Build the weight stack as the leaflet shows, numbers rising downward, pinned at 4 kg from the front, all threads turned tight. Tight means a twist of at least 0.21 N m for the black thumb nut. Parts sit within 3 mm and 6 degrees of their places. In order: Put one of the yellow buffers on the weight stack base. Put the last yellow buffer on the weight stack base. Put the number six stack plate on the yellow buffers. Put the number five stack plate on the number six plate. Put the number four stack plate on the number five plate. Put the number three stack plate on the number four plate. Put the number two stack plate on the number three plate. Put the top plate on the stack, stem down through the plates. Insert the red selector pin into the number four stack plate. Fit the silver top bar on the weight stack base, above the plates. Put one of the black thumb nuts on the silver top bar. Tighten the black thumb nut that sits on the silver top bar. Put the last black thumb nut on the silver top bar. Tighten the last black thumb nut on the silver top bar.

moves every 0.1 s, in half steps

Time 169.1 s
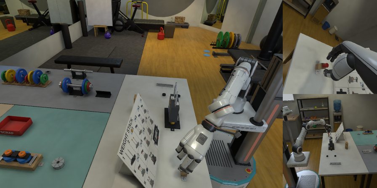C534 R556678370479597515442499419045t521533677i534599678m509599678r486557594l469556585e648602473

R502522503
R501512502
hold
hold
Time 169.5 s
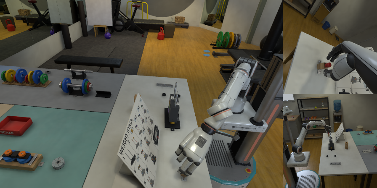C534 R556682370479597514442499419045t521533677i534599678m509599678r486557594l469556585e648602472

R502496503
Rt500504500i500496500m500498500
Rt500506500i500494500m500496500
Ri500494500m500496500
